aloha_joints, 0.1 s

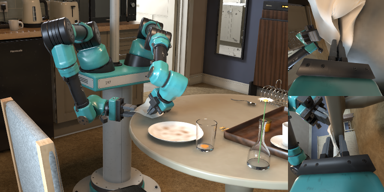R joints 39 63 118 108 79 72, 499 -262 -3, 82 57 0, 0 0 -100, 20. L joints -33 94 26 10 103 133, 599 -234 22, -66 -3 -75, 75 5 -66, 2. Camera 1824 -1256 554, -75 60 -28, 62 79 2
[-0.581, 1.649, 0.455, 0.177, 1.797, 2.315, 0.03, 0.689, 1.092, 2.064, 1.879, 1.377, 1.262, 0.21]

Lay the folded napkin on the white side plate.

[-0.581, 1.647, 0.461, 0.176, 1.789, 2.316, 0.00, 0.689, 1.087, 2.067, 1.879, 1.376, 1.263, 0.10]
